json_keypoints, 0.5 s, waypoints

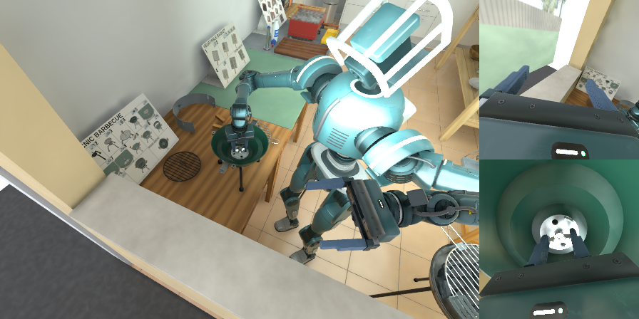R 382 -186 169, 0 -1 -100, -99 11 0, 41. L 394 319 531, 95 -30 -7, -30 -95 1, 110. Base. Camera 602 455 941, -20 -59 -78, -95 32 0
{"right": {"points": [382.6, -184.8, 288.7, 412.3, -189.2, 168.6, 352.0, -182.4, 168.8]}, "left": {"points": [279.9, 355.1, 539.1, 374.7, 257.3, 531.1, 413.5, 381.4, 529.9]}, "base": [0.0, 0.0, 0.000]}

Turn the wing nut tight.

{"right": {"points": [381.9, -183.6, 288.7, 420.5, -188.8, 169.0, 345.1, -179.1, 168.4]}, "left": {"points": [279.6, 355.7, 538.8, 374.5, 257.9, 530.9, 413.2, 382.0, 529.7]}, "base": [0.1, -0.1, 0.000]}
